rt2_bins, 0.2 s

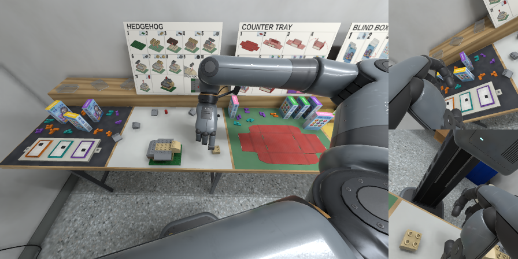R 377 -135 100, -1 0 -100, -92 40 1, 25, tips 17 18 108, 26 75 109, 6 44 75, -13 40 67. L 398 386 304, 1 -1 -100, -100 -2 -1, 22, tips 18 -20 107, 26 -73 109, 6 -44 75, -13 -40 67. Head -14 51. Camera 124 -19 494, 61 -15 -77, -24 -97 0

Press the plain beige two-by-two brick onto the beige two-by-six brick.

0 124 106 109 129 127 132 188 128 128 128 128 128 128 128 128 128 128 128 128 128 128 128 128 128 128 195 128 128 128 128 128 128 128 128 128 128 128 128 128 128
